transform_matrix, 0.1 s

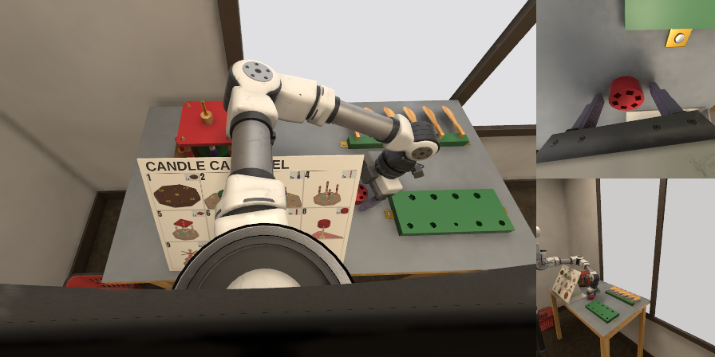R 551 -261 17, -6 30 -95, -98 -21 -1, 80. Base. Head -2 60. Camera 237 -2 657, 50 -2 -87, -3 -100 0
matrix: 0.199 -0.978 -0.056 0.551 -0.930 -0.206 0.305 -0.261 -0.310 -0.009 -0.951 0.017; gripper: 0.080
base: 0.000 0.000 0.000
head: -0.033 1.047

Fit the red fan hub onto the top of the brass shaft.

matrix: 0.198 -0.979 -0.055 0.551 -0.930 -0.206 0.304 -0.261 -0.309 -0.009 -0.951 0.018; gripper: 0.040
